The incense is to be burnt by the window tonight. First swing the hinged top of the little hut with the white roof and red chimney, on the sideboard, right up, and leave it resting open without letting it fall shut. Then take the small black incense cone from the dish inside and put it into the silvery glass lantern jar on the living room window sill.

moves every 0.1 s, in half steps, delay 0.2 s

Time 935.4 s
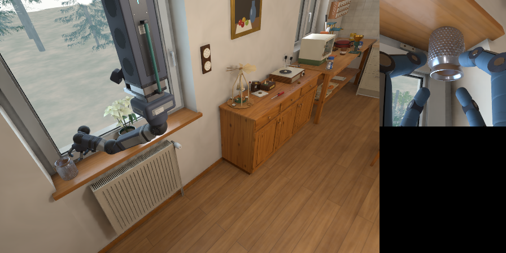C533 R276717527445582513428460443060t500462646i538500647m500538647r463500646e356686498

hold
hold
hold
hold
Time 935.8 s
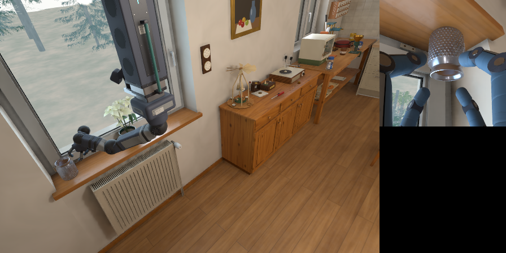C533 R276717527445582513428460443060t500462646i538500647m500538647r463500646e356686498

hold
hold
hold
hold
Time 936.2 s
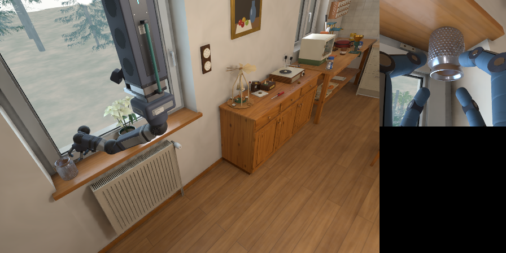C533 R276717527445582513428460443060t500462646i538500647m500538647r463500646e356686498

hold
hold
hold
hold
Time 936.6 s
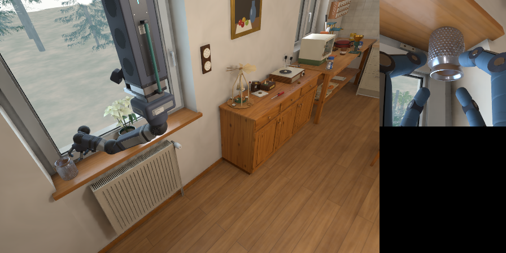C533 R276717527445582513428460443060t500462646i538500647m500538647r463500646e356686498

done
